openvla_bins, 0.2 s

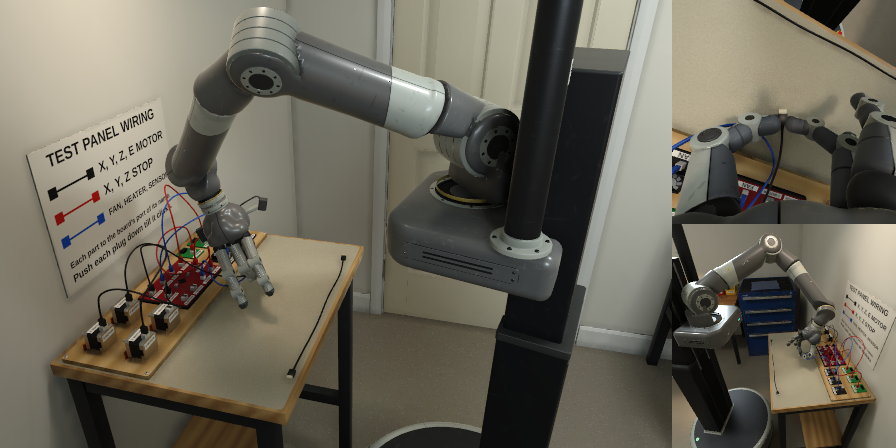R -179 111 1191, 43 83 36, 10 35 -93, 5, tips 0 -16 159, 30 95 176, 0 12 161, -30 99 174. Base. Camera 694, -1 -89 -45

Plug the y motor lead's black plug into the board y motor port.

132 102 112 129 105 142 0 128 128 128 128 128 128 128 128 127 128 126 128 128 128 128
